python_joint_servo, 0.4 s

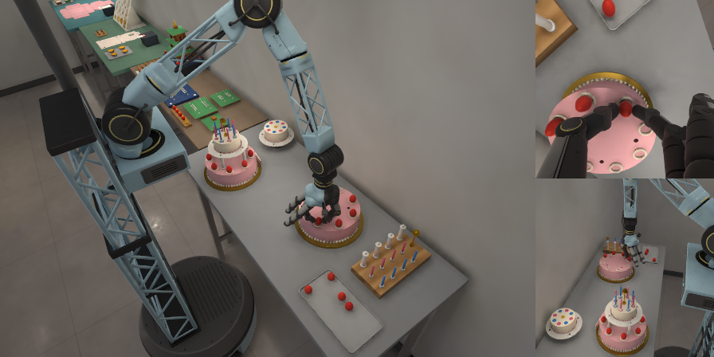R joints 19 54 -24 112 -134 -27 -44, 510 -369 111, -3 2 -100, -82 57 4, 20, tips 0 -21 176, 30 113 167, 0 22 178, -30 111 168. Torso joints 766. Camera 21 -992 1075, 32 65 -69, 86 -50 -8
arm.servo_j([0.337, 0.934, -0.427, 1.955, -2.333, -0.476, -0.764])
arm.gripper.move(0.020)
arm.move_thumb(0.000, -0.021, 0.176)
arm.move_index(0.030, 0.113, 0.167)
arm.move_middle(0.000, 0.022, 0.178)
arm.move_ring(-0.030, 0.111, 0.168)
torso.move(0.766)

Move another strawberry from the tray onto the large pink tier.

arm.servo_j([0.337, 0.934, -0.427, 1.955, -2.332, -0.475, -0.764])
arm.gripper.move(0.016)
arm.move_thumb(0.000, -0.020, 0.175)
arm.move_index(0.030, 0.115, 0.166)
arm.move_middle(0.000, 0.021, 0.178)
arm.move_ring(-0.030, 0.110, 0.168)
